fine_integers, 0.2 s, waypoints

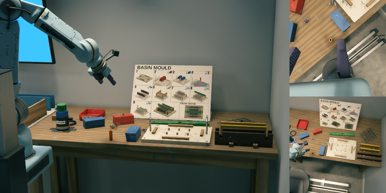R 298 -349 279, 53 -37 -76, -51 -86 6, 72. Base. Camera -1352 -849 631, 95 21 -24, 21 -98 -2
29788,-34871,27914,26528,-7033,9459,7199,0,0,0

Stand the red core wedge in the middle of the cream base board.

34501,-34224,25889,25821,-8155,9732,7199,0,-20,0
